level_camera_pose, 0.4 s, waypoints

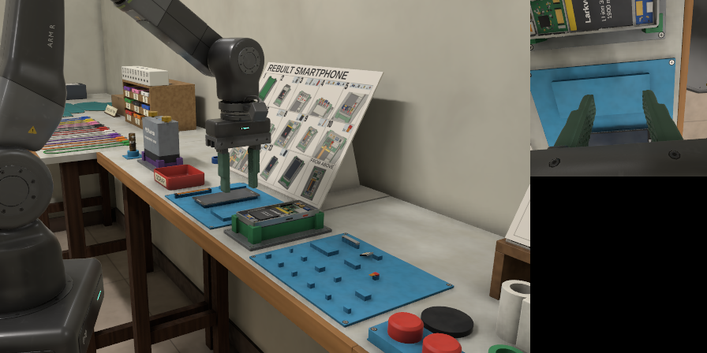R -47 268 918, 1 100 -1, -86 0 -52, 47. Camera 333, 0 27 96, 100 0 0
R488567480501600499414500448047

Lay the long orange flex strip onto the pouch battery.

R464572510500600500414500448093
